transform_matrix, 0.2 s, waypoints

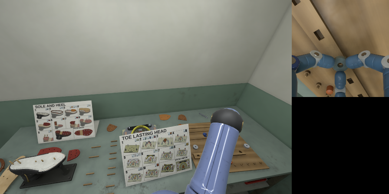R 415 -406 51, 0 1 -100, 46 -89 -1, 19, tips 0 -18 133, 15 9 132, -15 9 132. Base. Camera 27 137 807, 82 -14 -56, -16 -99 0
matrix: 0.890 0.456 -0.002 0.415 0.456 -0.890 0.006 -0.406 0.001 -0.006 -1.000 0.051; gripper: 0.019; thumb: 0.000 -0.018 0.133; index: 0.015 0.009 0.132; middle: -0.015 0.009 0.132
base: 0.000 0.000 0.000

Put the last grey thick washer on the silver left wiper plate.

matrix: 0.890 0.456 -0.002 0.415 0.456 -0.890 0.006 -0.406 0.001 -0.007 -1.000 0.051; gripper: 0.005; thumb: 0.000 -0.013 0.130; index: 0.009 0.005 0.128; middle: -0.008 0.005 0.128
base: 0.001 0.033 0.000
